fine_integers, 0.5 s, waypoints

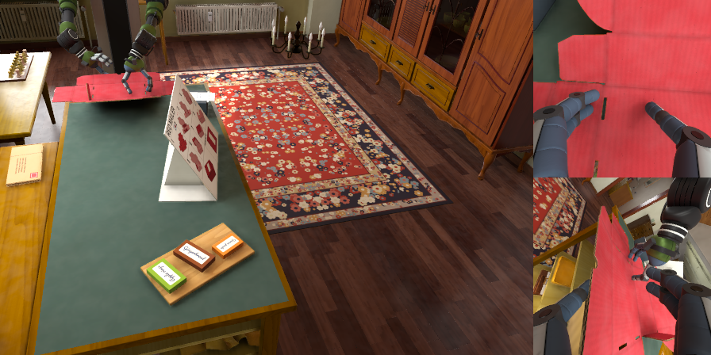R 372 -52 52, 60 76 -24, 39 -1 92, 69, tips 0 -45 145, 12 41 147, -12 41 147. L 549 72 22, 58 6 -81, -1 -100 -7, 67, tips 0 41 145, 12 -39 147, -12 -48 146. Base. Camera 2434 101 942, -75 25 -61, 27 96 6
37174,-5185,5211,10907,20516,17829,6904,0,-4548,14519,1151,4066,14651,-1151,4066,14651,54873,7169,2168,-29271,426,-9355,6683,0,4067,14454,1151,-3894,14661,-1151,-4757,14615,0,0,0

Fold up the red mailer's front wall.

44157,-4372,10017,10166,22714,15985,6272,0,-3840,14558,1152,4137,14643,-1152,4137,14643,54500,7394,616,-29225,465,-9008,6318,0,3975,14558,1151,-3915,14664,-1151,-4105,14693,-1,7,1
